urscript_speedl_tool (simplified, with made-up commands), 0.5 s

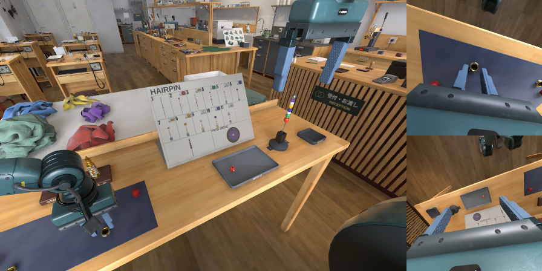R 195 105 329, 0 100 0, -93 0 -36, 110. L -259 444 216, -1 100 0, -87 -1 -50, 29. Base. Camera 477, 0 59 81, 100 0 0

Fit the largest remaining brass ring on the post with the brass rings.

right: speedl(in_tool([0.000, 0.000, 0.000, 0.00, 0.00, 0.00]), a=5)
right: rq_move(0)
left: speedl(in_tool([0.001, 0.000, 0.024, 0.00, 0.00, 0.00]), a=5)
left: rq_move(189)
set_base([0.000, 0.000, 0.000])
